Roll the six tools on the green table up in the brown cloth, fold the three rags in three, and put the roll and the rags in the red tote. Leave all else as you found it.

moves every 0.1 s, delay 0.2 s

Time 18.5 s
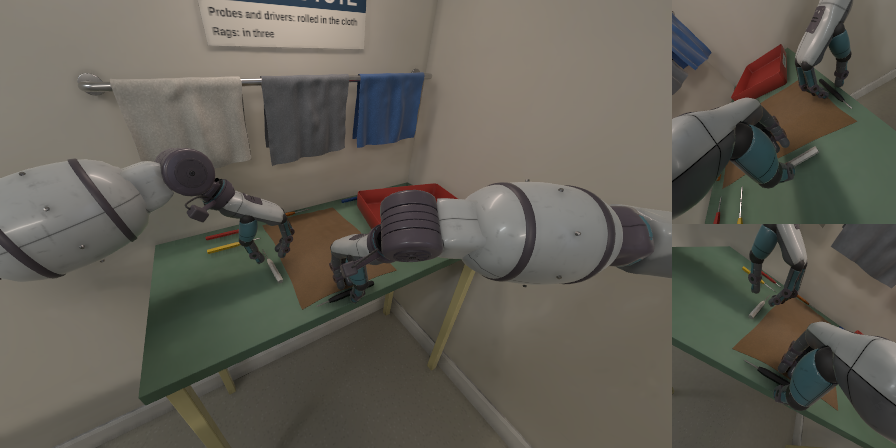C533 R510603349500600500454500589024t521535653i530580655m506580654e638552314 L463595367500600500413500450030t522467653i530417655m506417654e366554273 E483533

R500502500t500503500i500497500m500497500
Rt500505500i500495500m500496500
Ri500495500m500496500
Rt500504500i500495500m500496500
Rt500505500i500495500m500496500
Rt500505500i500495500m500496500
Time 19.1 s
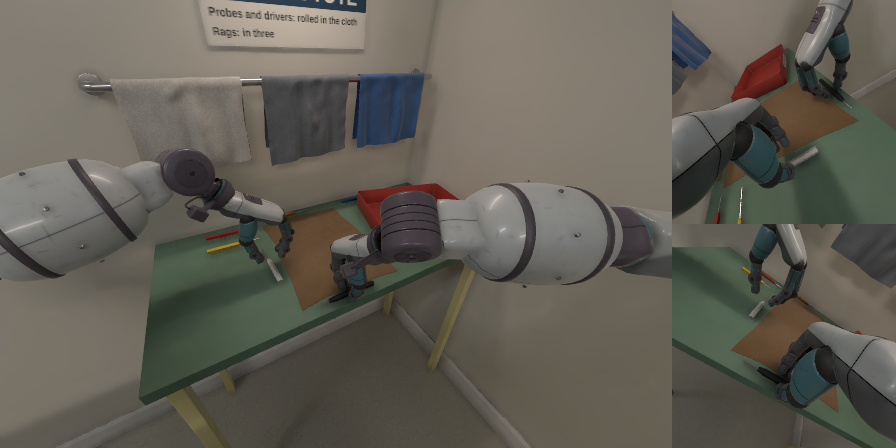C533 R510603349500600501454499589017t521539653i530576655m506577654e638552314 L463595367500600500413500450030t522467653i530417655m506417654e366554273 E483533

Rt500506500i500495500m500496500
Rt500507499i500494500m500496500
Rt500508499i500494500m500495500
Rt500504499i500499499m500495500
Ri500500499m500495500
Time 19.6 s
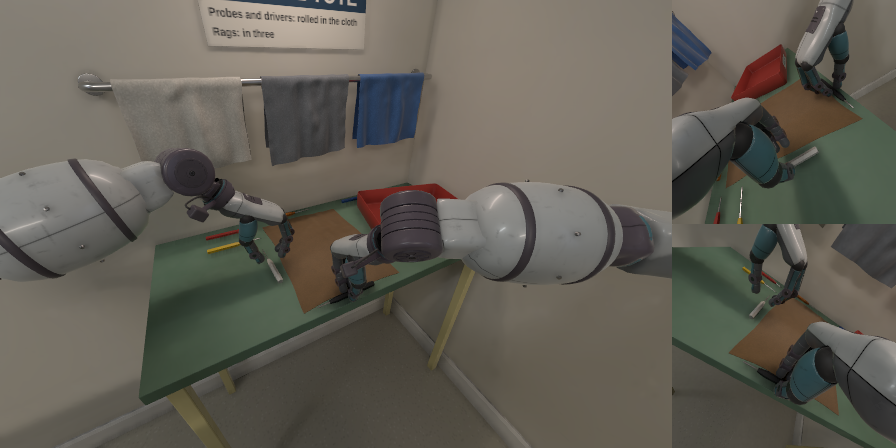C533 R510603349500600500454500589007t521541654i530568655m506570654e638552314 L463595367500600500413500450030t522467653i530417655m506417654e366554273 E483533

Rt500508498i500495499m500500499
Rt501512497i500492499m500499499
hold
hold
Rt501511497
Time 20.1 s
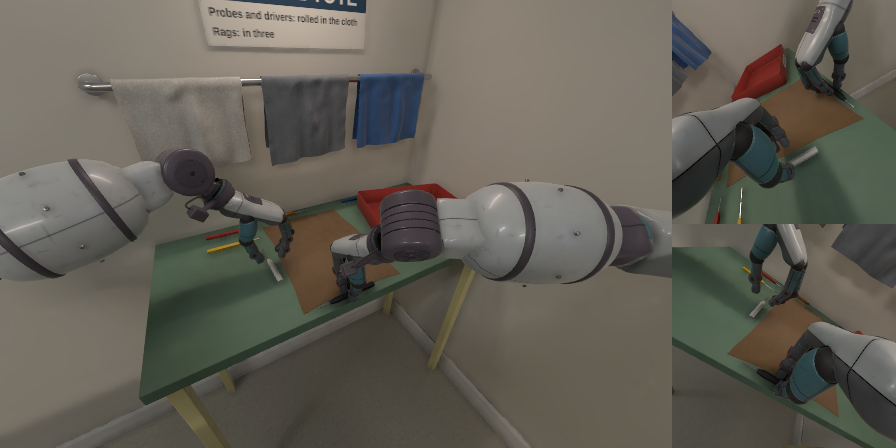C533 R510603349500600500454500589004t521542654i530566656m506567654e638552314 L463595367500600500413500450030t522467653i530417655m506417654e366554273 E483533

hold
hold
hold
R500502500
R500501500
R500499500
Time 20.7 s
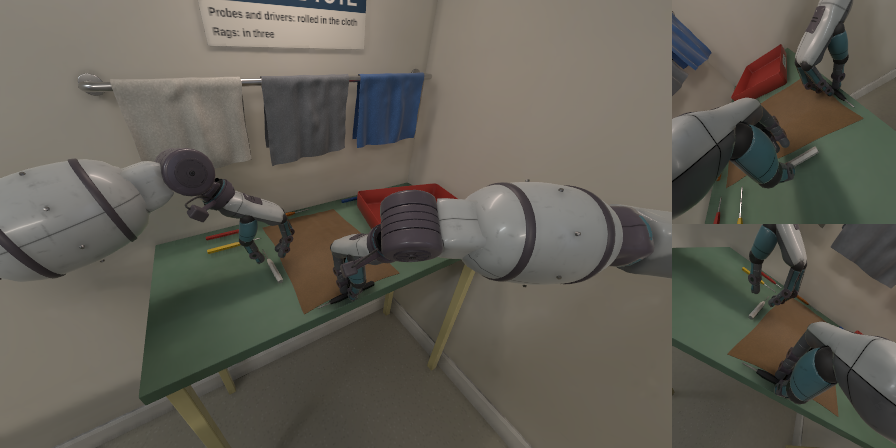C533 R510603349500600500454500589004t521542654i530566656m506567654e638552314 L463595367500600500413500450030t522467653i530417655m506417654e366554273 E483533

R500498500
R500496500
R500496500
R500496500
R500497500
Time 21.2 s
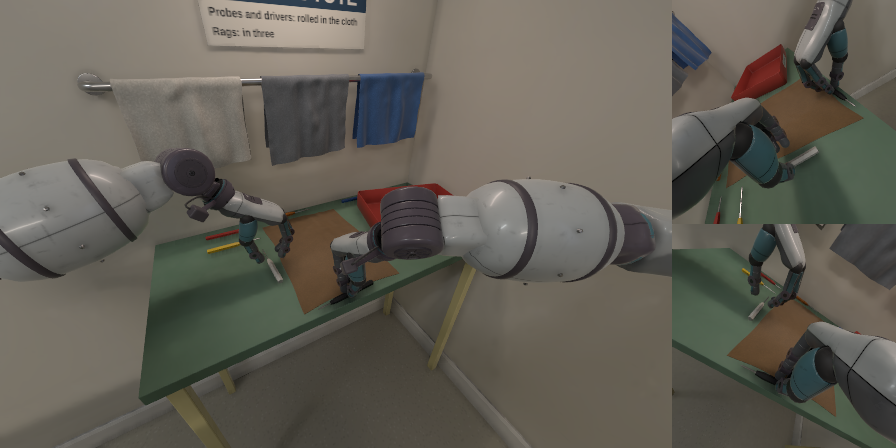C533 R510601349500600500454500589000t521548653i530563655m506567654e638552314 L463595367500600500413500450030t522467653i530417655m506417654e366554273 E483533

R500497500t501505499i500496498
Rt501506498m500499499
R500499500t501507498i499495498
Rt501508498
Ri499493497m500499499
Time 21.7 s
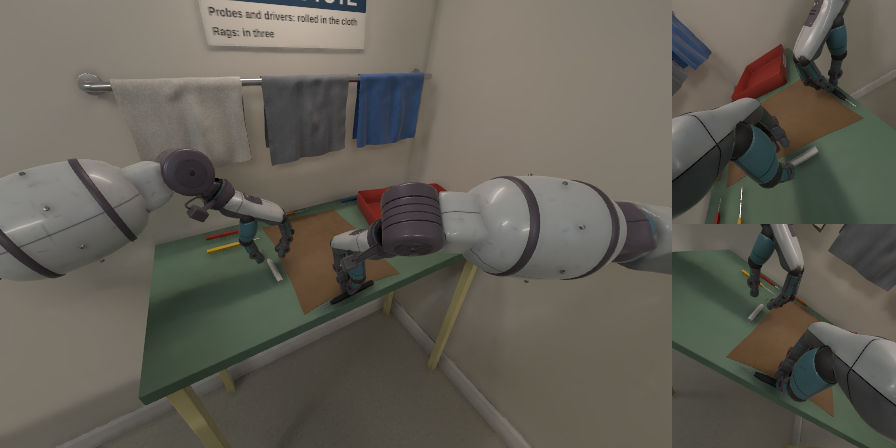C533 R510600349500600500454500589000t521551652i529564655m506565653e638551314 L463595367500600500413500450030t522467653i530417655m506417654e366554273 E483533

Rt501509497i500492497
Rt501502500i500496499m500501501
Rt501500499i500498499
R500498500t501500500i500498499
R500497500
R500495499
R500493498
R500492499
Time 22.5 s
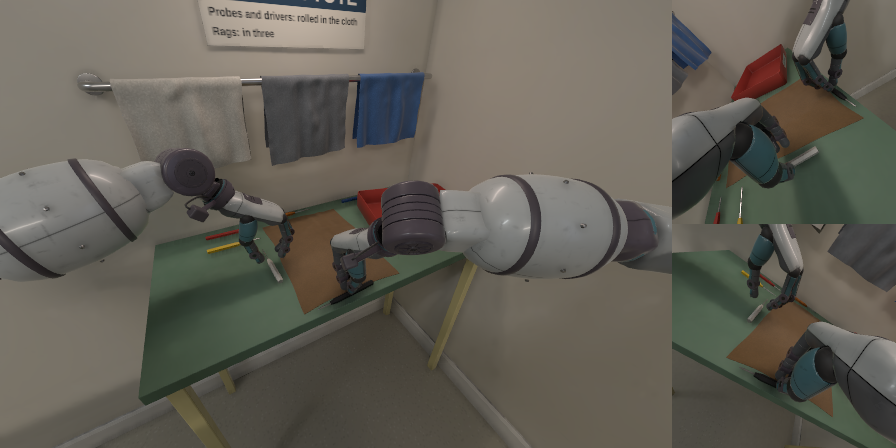C533 R510599348500600500454500589000t521549653i530564655m506566654e638551314 L463595367500600500413500450030t522467653i530417655m506417654e366554273 E483533

R500494499
R500496499
hold
R499499500t501502499i500497499
hold
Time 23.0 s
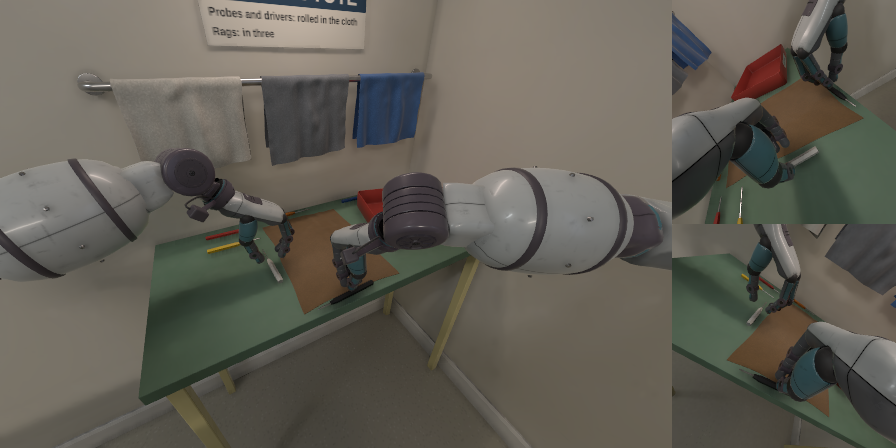C533 R510596348500600500454500589000t521549653i530564655m506566654e638550315 L463595367500600500413500450030t522467653i530417655m506417654e366554273 E483533

hold
Rt501502500
Ri500498499
Rt500495502i499508502m500497497
Rt500481504i500529505m501487482
Rt500461503i495549502m502484459
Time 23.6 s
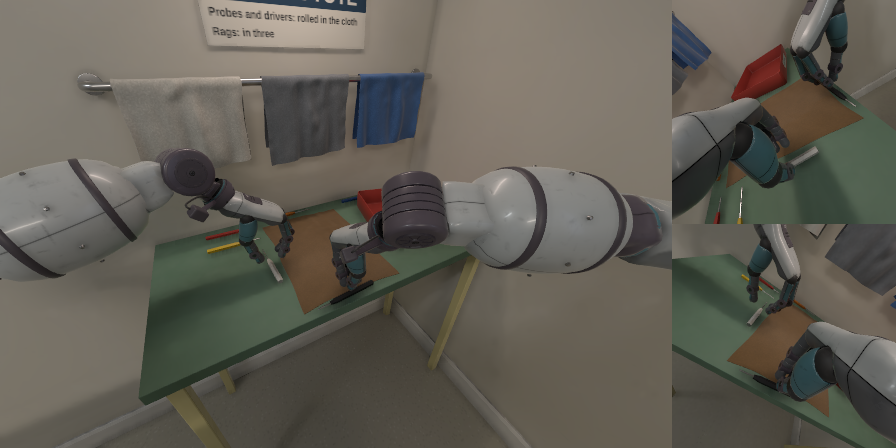C533 R510596348500600500454500589000t521549653i530566655m506565653e637550315 L463595367500600500413500450030t522467653i530417655m506417654e366554273 E483533

Rt501449499i495549497m502493450
Ri494529495m501503462
Rt500477496i495517495
Rt500488497m500502495
hold
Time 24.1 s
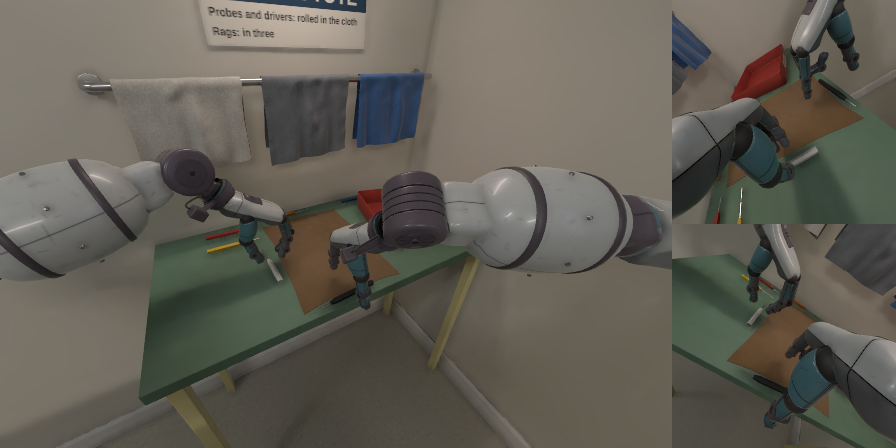C533 R510596348500600500454500589076t522493654i523625654m508554594e637550315 L463595367500600500413500450030t522467653i530417655m506417654e366554273 E483533

hold
hold
Lt500505501i500493501m500504497
Lt499519503i497478503m501520483
Lt500533502i494464501m502525464
Lt501535499i493465497m502521452
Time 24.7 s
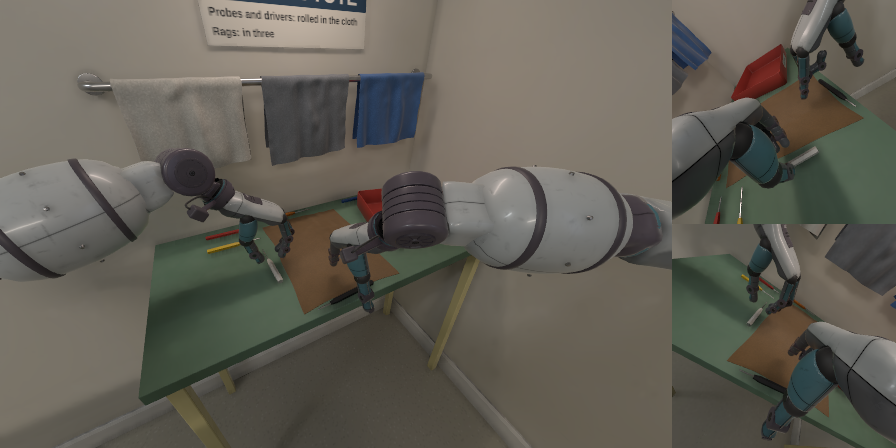C533 R510596348500600500454500589085t522486652i521629653m508554593e637550315 L463595367500600500413500450034t521470654i530412656m506420652e366554273 E483533

Lt501527496i495478495m502508461
Lm501503482
Lm500501493
Lm500500496
hold
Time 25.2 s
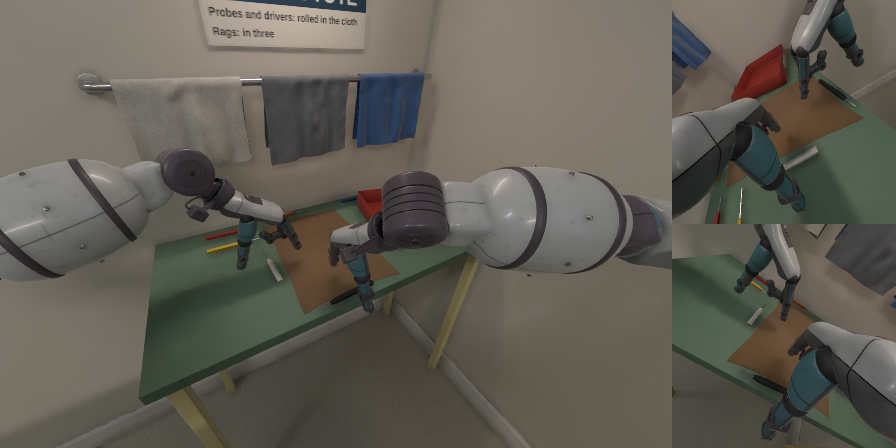C533 R510596348500600500454500589085t522486652i521629653m508554593e637550315 L463595367500600500413500450083t522512652i522371653m509446597e366554273 E483533

Rt500501500i500499500 Lt500495501i500507502
Rt500504501i500496501 Lt500491501i500511502
Rt500507501i500493501 Lt500489501i500512501
Rt500510501i500491501 Lt499490500i499511500
Rt500511501i500491501 Lt499490500i499510500
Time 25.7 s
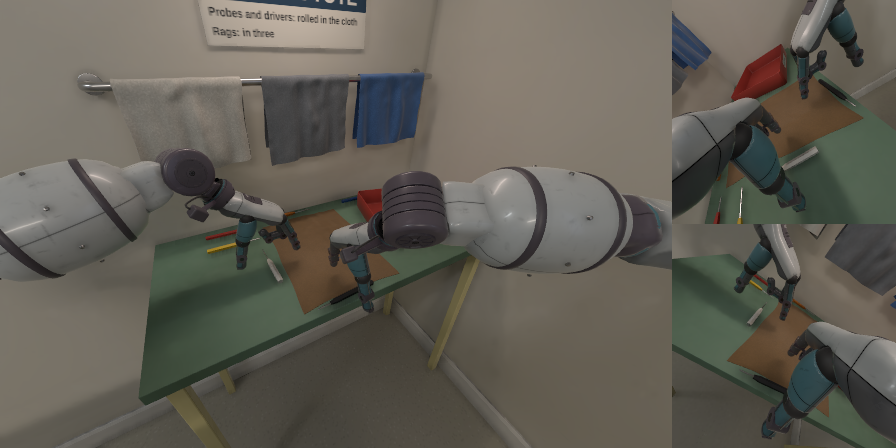C533 R510596348500600500454500589081t522489652i521626654m508554593e637550315 L463595367500600500413500450073t522506653i522380655m509446593e366554273 E483533

Rt500510500i500491500 Lt500490500i500510500
Rt500510500i500490500 Lt500490500i500510495
Rt500510500i500490500 Lt500490495i501510489
Rt500509498i500490495 Lt501489487i502509484
Rt500510491i501490489 Lt502491484i503508486
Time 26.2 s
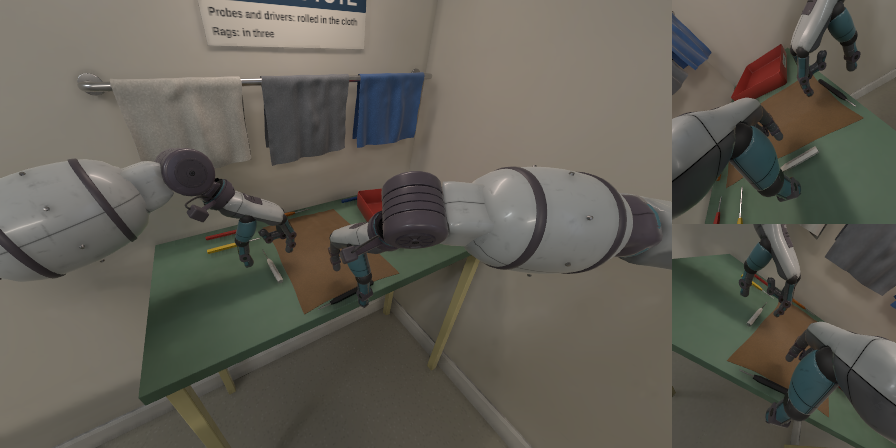C533 R510596348500600500454500589056t522505653i522610654m508554593e637550315 L463595367500600500413500450047t521490653i521399651m509446593e366554273 E483533

Rt501511485i502490485 Lt502494487i502508492
Rt502509483i502491486 Lt501494492i501509497
Rt502507489i502491492 Lt501492496i501506499
Rt501507495i502491497 Lt500490498i500505500
Rt500509498i501494499 Lt500492499i500504500
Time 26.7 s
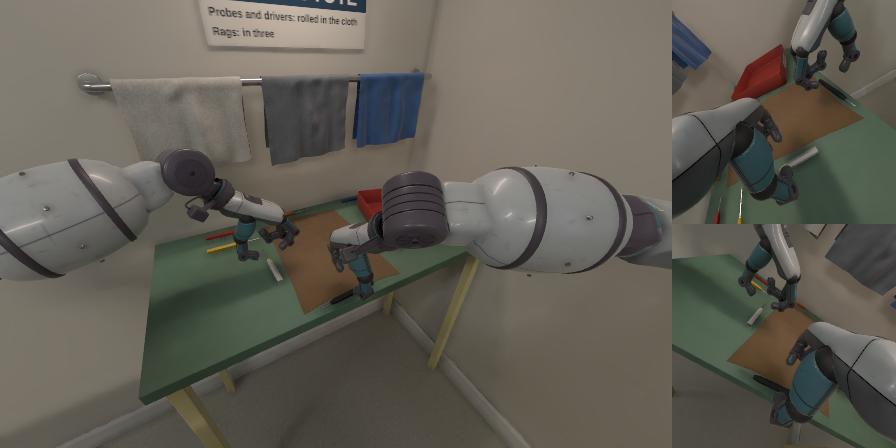C533 R510596348500600500454500589030t524523636i524591637m508554593e637550315 L463595367500600500413500450025t524475634i525414635m509446593e366554273 E483533

Rt500508499i501495500 Lt500496500
Rt500506500i500496500 Li500502500
Rt500501500 Lt500499500
Rt500501500 Lt500502500i500501500
Rt500501500 Lt501498499i501504499m500500498
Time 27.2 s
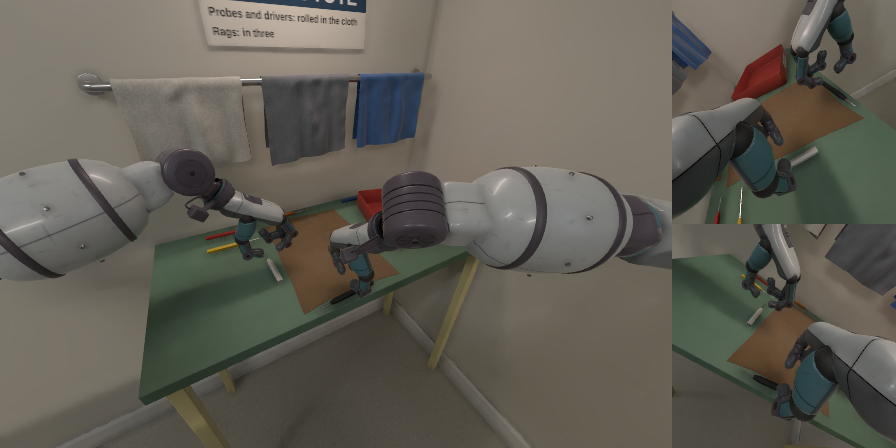C533 R510596348500600500454500589014t524534633i526582635m508554593e637550315 L463595367500600500413500450014t524467633i526419635m509446593e366554273 E483533

Rt500500499i500498499m500500499 Lt500498500i500499500m499500500
Rt500499500i500500501m501500500 Lt500498500m500500501
Rt500501500i500501500m500500501 Li500498500m500500501
Ri500501500m500500501
hold
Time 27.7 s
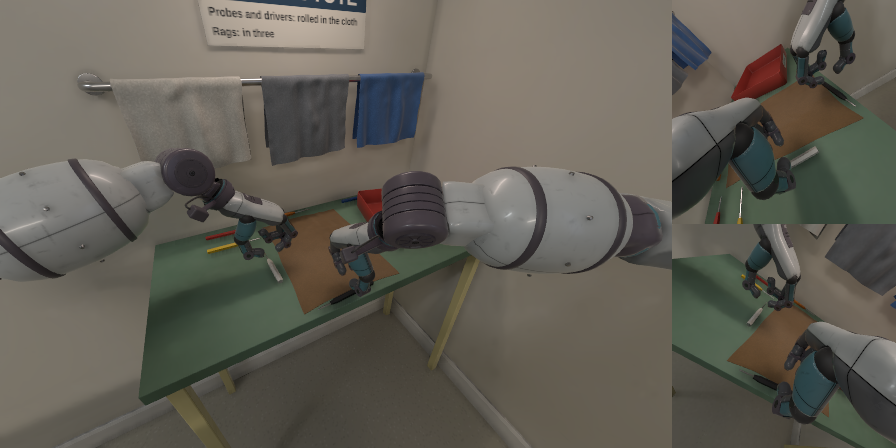C533 R510596348500600500454500589013t524534633i526580635m509554593e637550315 L463595367500600500413500450012t524465633i526419635m508446593e366554273 E483533

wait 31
R501501500t500502500i500498500
R501503500t500501499m500500499
R501506500500499500500t500501500i500499500
R501508500500498500500i500499500
R502509499500498500500t500502499i500497499m500500498
R502510499500498500500t500499500i500500501m500500501
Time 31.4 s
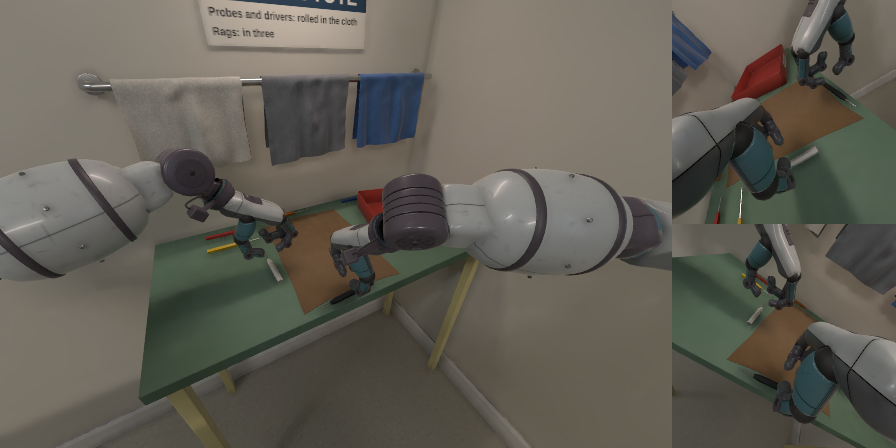C533 R510597348500600500453500588010t524536633i526580635m509554593e638550314 L463595367500600500413500450012t524465633i526419635m508446593e366554273 E483533

R501511499500498500500t500501500i500498500m500500499
R501511500t500500501i500501501m500500501
R501509500i500501500e501500499
R500508500i500501500
R500507500
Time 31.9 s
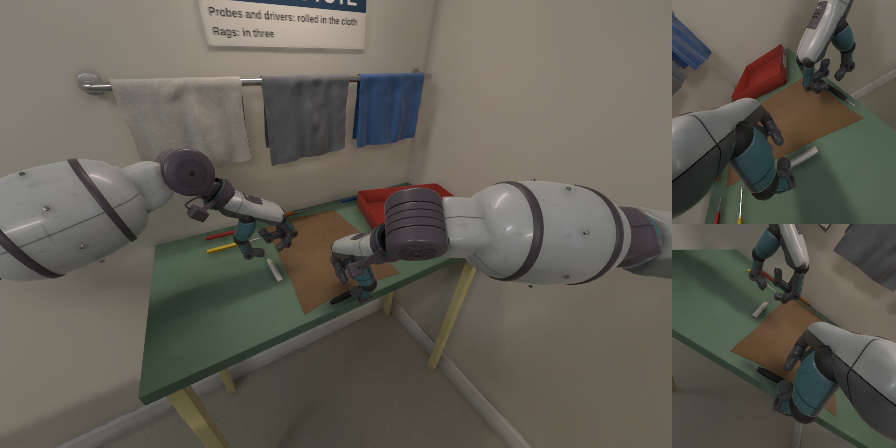C533 R511603347500600500450500587009t524537633i526579636m509554592e639552313 L463595367500600500413500450012t524465633i526419635m508446593e366554273 E483533

R500507500
R501506500
R500505500
R500504500
hold
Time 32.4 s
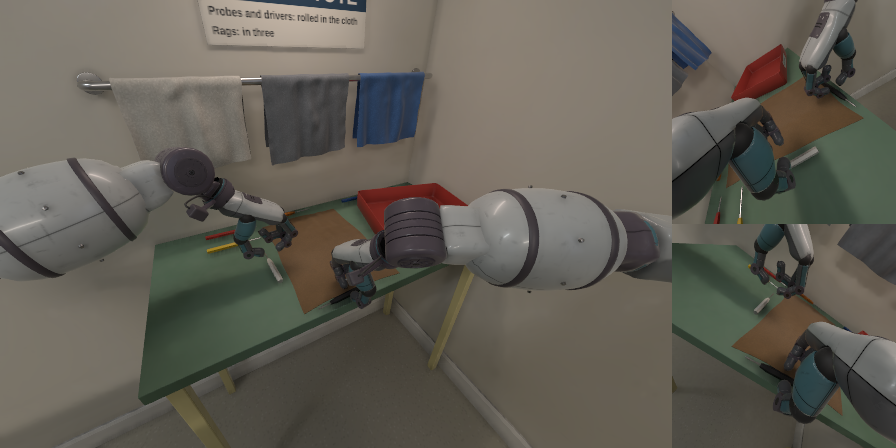C533 R511606347500600500450500587009t524537634i526579635m509554593e639553312 L463594367500600500413500450012t524465633i526419635m508446593e366553273 E483533

hold
hold
Rt500504500i500496500
Rt500505500i501495500
Ri501495500
Rt500503500i501495500
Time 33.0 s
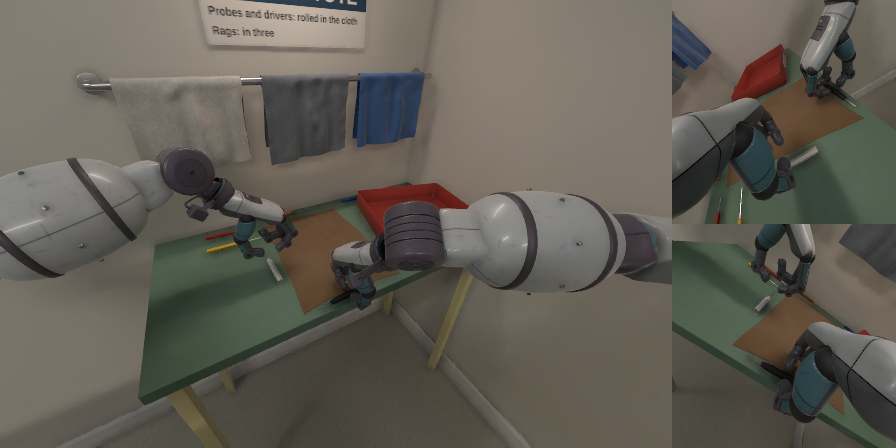C533 R511607347500600500450500587005t524540634i526576636m509554593e639553312 L463594367500600500413500450012t524465633i526419635m508446593e366553273 E483533

Rt500502500i500495500
Rt500503500i500495500
Rt500504500i501495500
Rt500501499i500499499
Rt500503497i500497497m500500497
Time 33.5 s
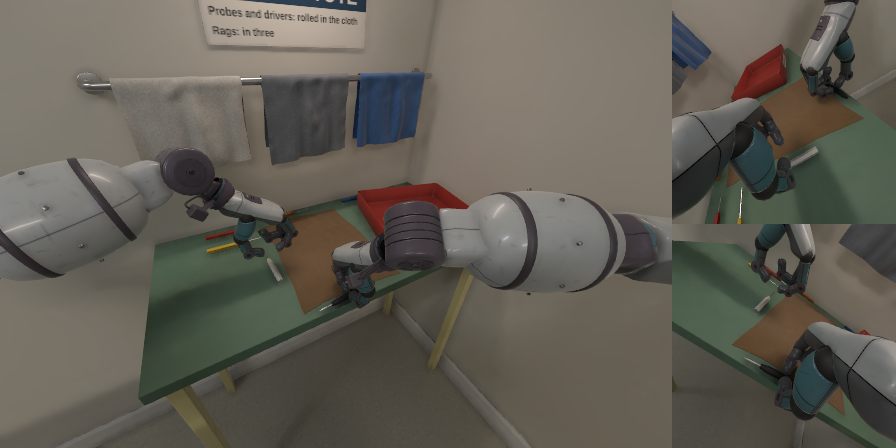C533 R511607347500600500450500587000t524543634i527570636m509554593e639553312 L463594367500600500413500450012t524465633i526419635m508446593e366553273 E483533

Rm500499496
Rt501504498i501496498m500500496
Rm500500496
Rm500500496
Rm500500496
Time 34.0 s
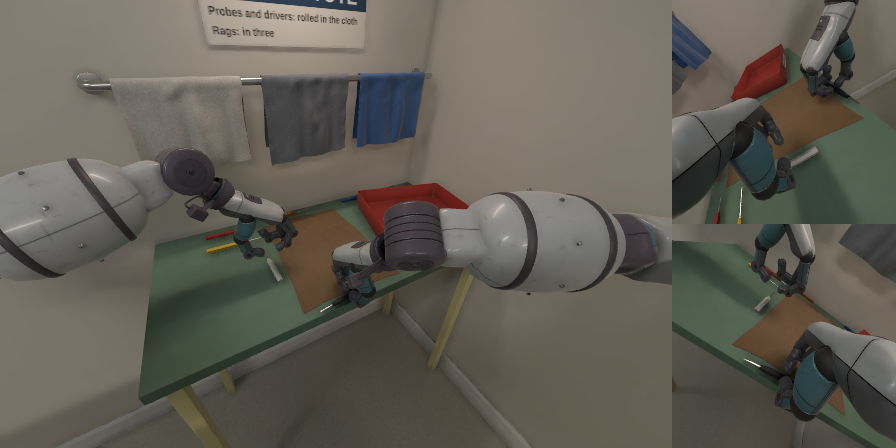C533 R511607347500600500450500587000t524543633i527569635m509554588e639553312 L463594367500600500413500450012t524465633i526419635m508446593e366553273 E483533

hold
Ri500496499m500500497
R500499500
R500498500m500501497
R500497500
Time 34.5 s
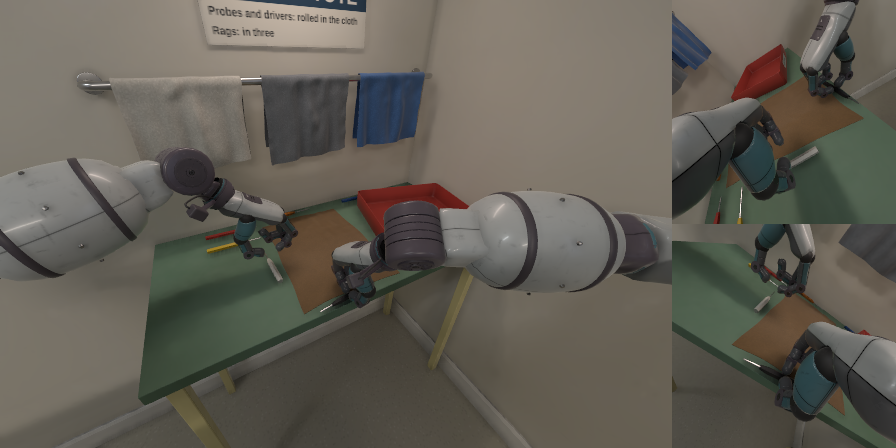C533 R511607347500600500450500587000t524543633i527569636m509554582e639553312 L463594367500600500413500450012t524465633i526419635m508446593e366553273 E483533

R500496500
R499495501
R499494501
R500495501
R500496500
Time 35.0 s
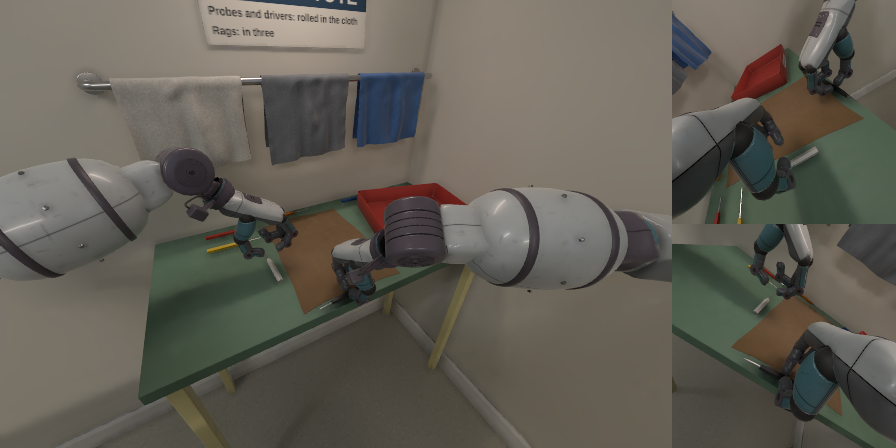C533 R511605348500600500450500587000t524543633i527569636m509555580e639553313 L463594367500600500413500450012t524465633i526419635m508446593e366553273 E483533

R500497500
hold
hold
hold
R499499503
R499498506
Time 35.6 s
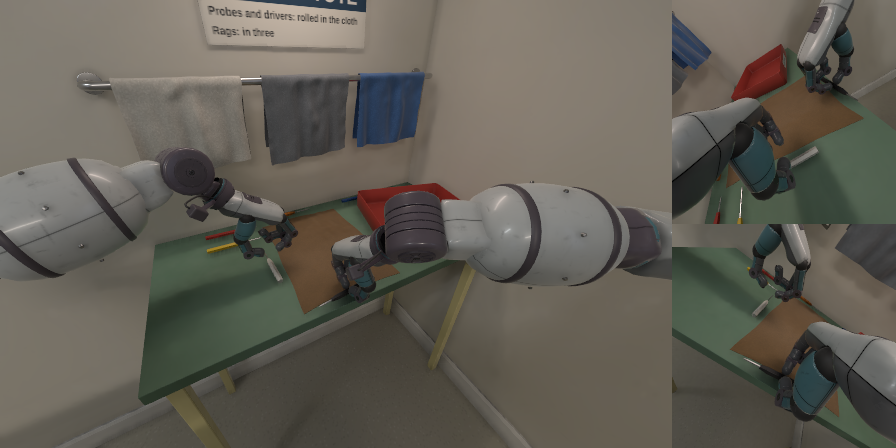C533 R511603348500600500450500587000t524543633i527569636m509555580e639552313 L463594367500600500413500450012t524465633i526419635m508446593e366553273 E483533

R498496510
R496495514
R495494518e494496506
R495494521e492495507
R495495522500501500500e492497507
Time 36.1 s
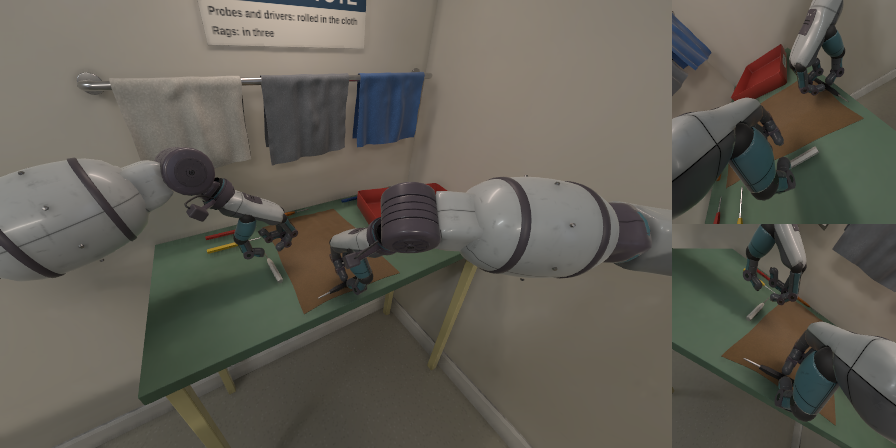C533 R509601354500600500450500587000t524543633i527569636m509555580e637552315 L463595367500600500413500450012t524465633i526419635m508446593e366553273 E483533

R495498522500502500500e490500508
R495500523500503500500e490501508
R495502523500504500500e490502508
R495503522501505500500e490502508
R495504520501504500500
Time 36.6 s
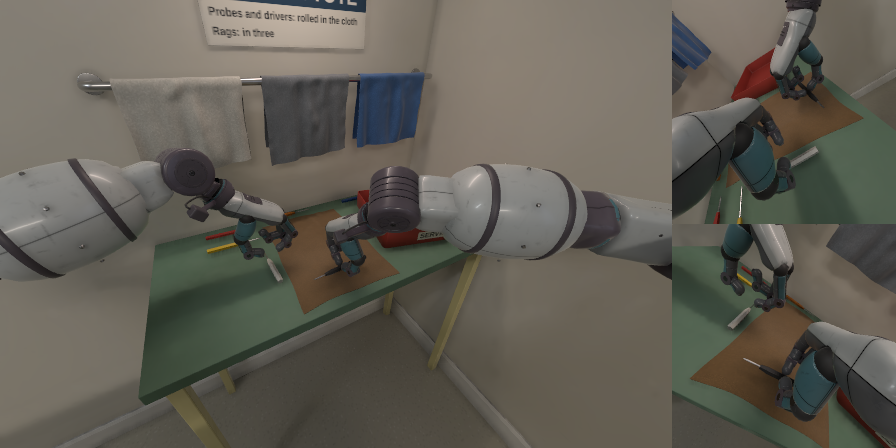C533 R507601366500600499454501589000t524543633i527569636m509555580e632551319 L463595367500600500413500450012t524465633i526419635m508446593e366553273 E483533

R497504516501503500500
R498505512500502500500
R498507507
R499508504501501500500
R499507502
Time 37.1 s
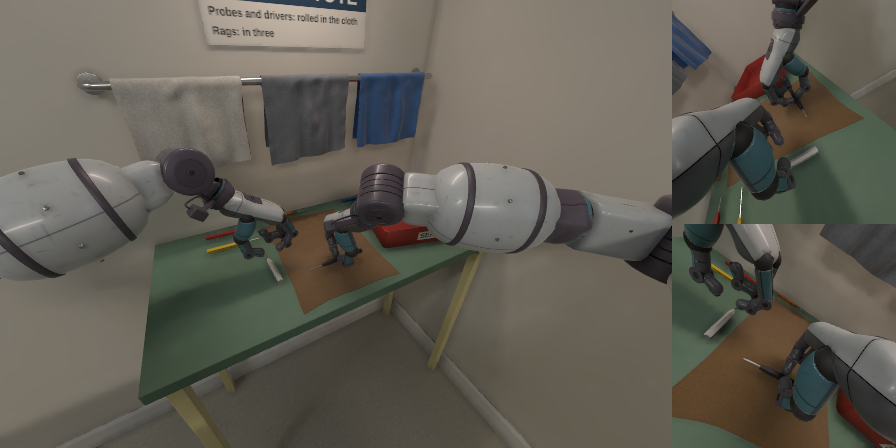C533 R505603373500600499458501591000t524543633i527569636m509555580e628553322 L463595367500600500413500450012t524465633i526419635m508446593e366553273 E483533

R499506501
R499505501
R500504500
R500502500
hold
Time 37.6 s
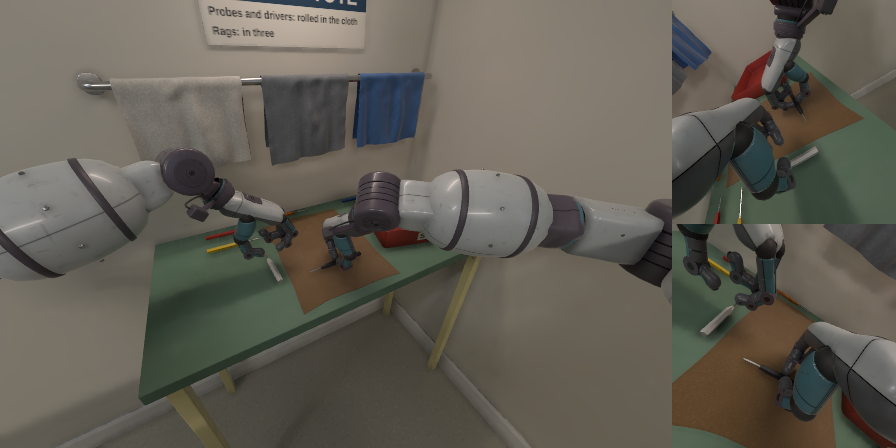C533 R505606374500600500459500591000t524543633i527569636m509555580e628554322 L463595367500600500413500450012t524465633i526419635m508446593e366553273 E483533

hold
Rt500502500i500498499
Rt500499500i500499500
Ri500501500
hold
Rt500498500i499504500m500500503
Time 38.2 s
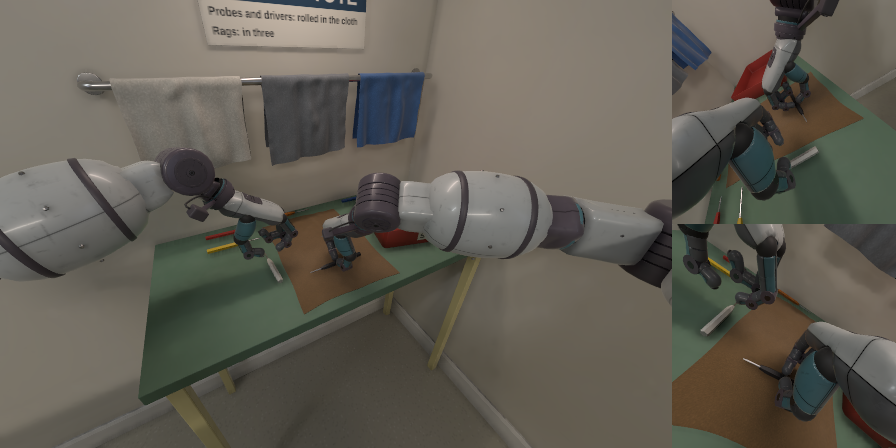C533 R505606374500600500459500591000t524543634i527569636m509555580e628554322 L463595367500600500413500450012t524465633i526419635m508446593e366553273 E483533

Rt500495500i499508500m500499507
Rt500494500i499508500m500499509
Rt500496500i499505499m500500507
Rt500499500m500500505
Rt500501500
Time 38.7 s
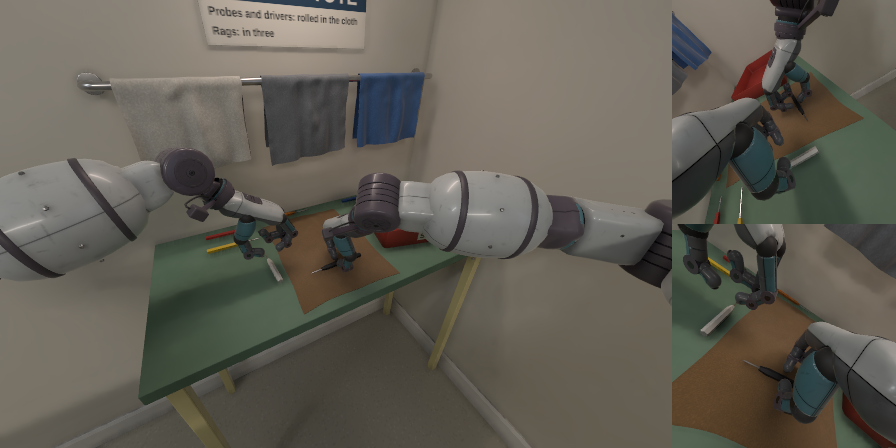C533 R505606374500600500459500591008t524537633i526578636m509554589e628554322 L463595367500600500413500450012t524465633i526419635m508446593e366553273 E483533

hold
hold
R500499500
R500497500m500500501
R500493500
R500490500
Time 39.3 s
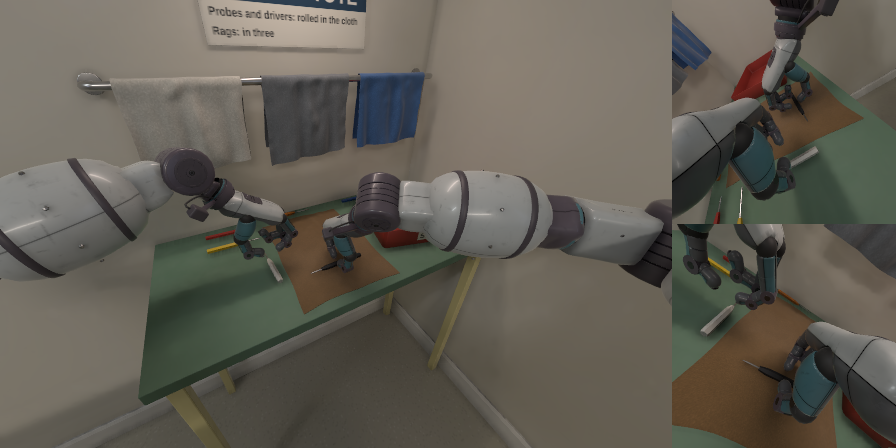C533 R505606374500600500459500591008t524538633i526579635m509554592e628554322 L463595367500600500413500450012t524465633i526419635m508446593e366553273 E483533

R501488499
R502487498
R504486495501499501500e507491496
R506486491502499501500
R510486485504498502500
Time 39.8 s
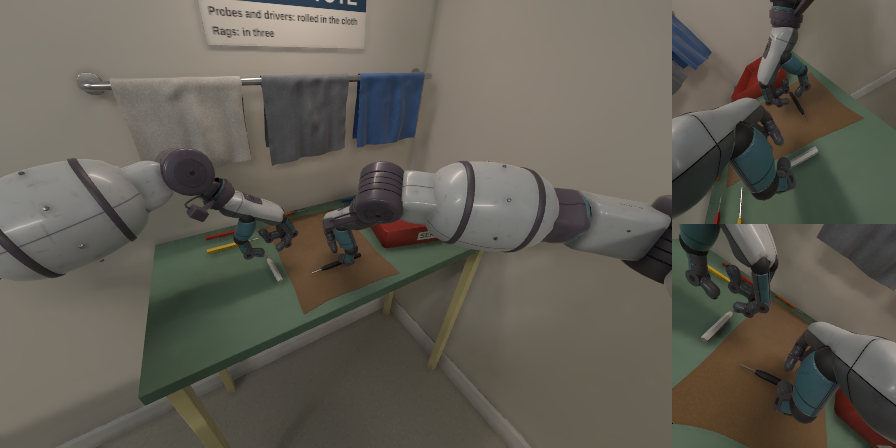C533 R505600373500600501458499591008t524538633i526579635m509554593e629552321 L463595367501600500413500450012t524465633i526419635m508446593e366553273 E483533

R512486481505498503500
R513487480505498503500
R512489481504497502500
R510491484504498502500
R507494488503499502500
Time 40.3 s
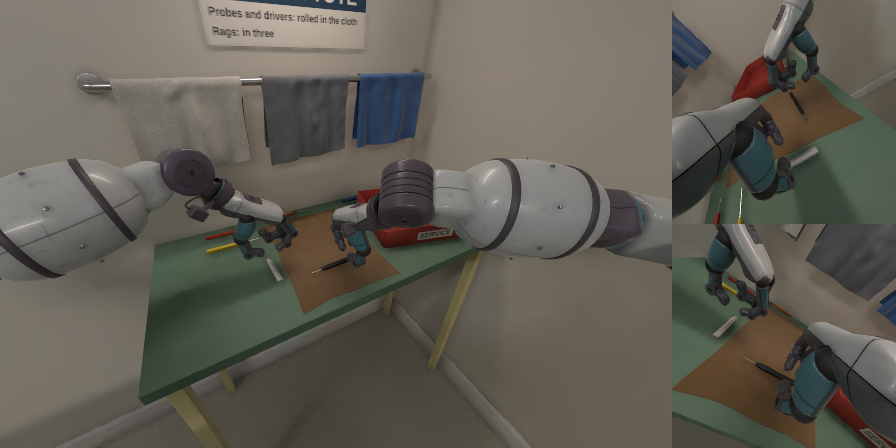C533 R511593364496599509455490589008t524538633i526579635m509554593e639550314 L463595367501600500413501450012t524465633i526419635m508446593e365554273 E483533

R504497493501499501500
R502498498
hold
hold
hold
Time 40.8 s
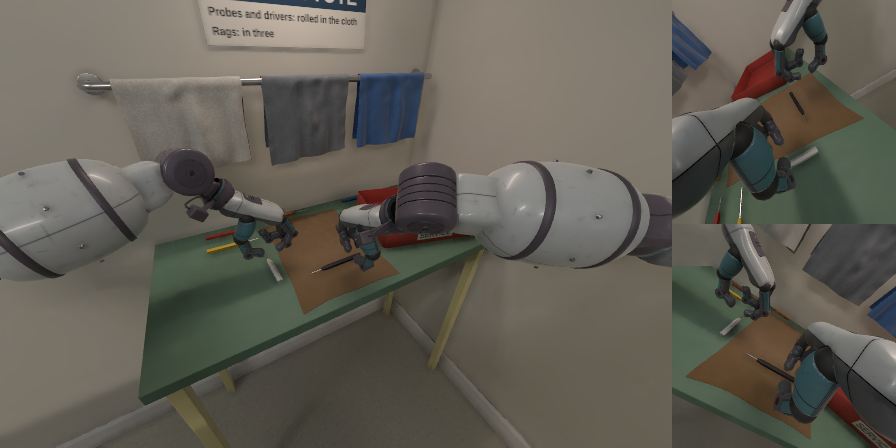C533 R513591361494599512454487588008t524538633i526579635m509554593e642549310 L463595367500600500413500450012t524465633i526419635m508446593e366553273 E483533

Rt505502501i499505503m500500501
Rt530517502i499524510m499500518
Rt552537493i502564506m497536555
Rt552556477i508581487m497600552
Rt526564463i510565474m499623513
Rt496555463i510532479m501588480
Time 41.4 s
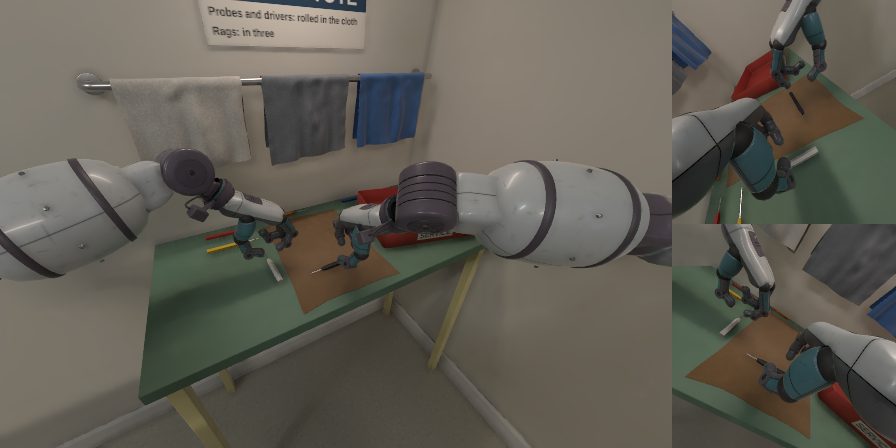C533 R513591361494599512454487588026t578573628i528644642m506595652e642549310 L463595367500600500413500450012t524465633i526419635m508446593e366553273 E483533

Rt486534475i506511490
Rt494512489i503501499m500507494
Rt496496506i502492509m500476514
Rt492485518i502480518m500408518
Rt481478523i503473521m501375471
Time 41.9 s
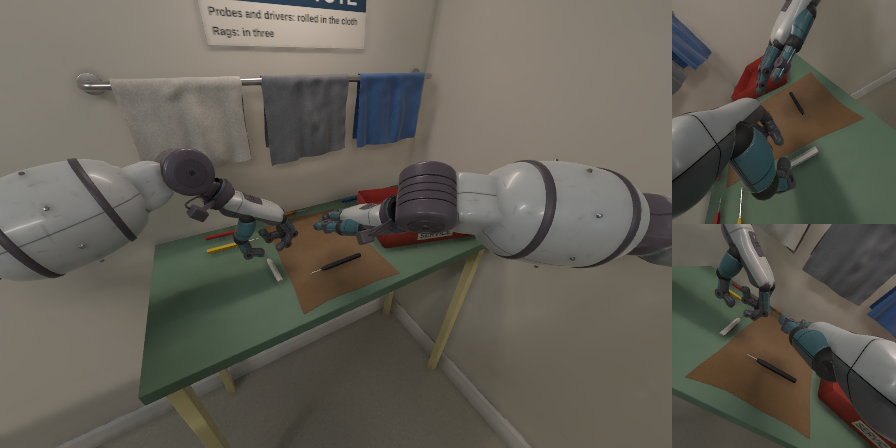C533 R513591361494599512454487588028t577625592i538673624m506675638e642549310 L463595367500600500413500450012t524465633i526419635m508446593e366553273 E483533

Rt472476520i502473517m501407429
Rt477485508i500482510
Rt487494502i499489505
Rt497497500m500500492
Ri500498501m500501497
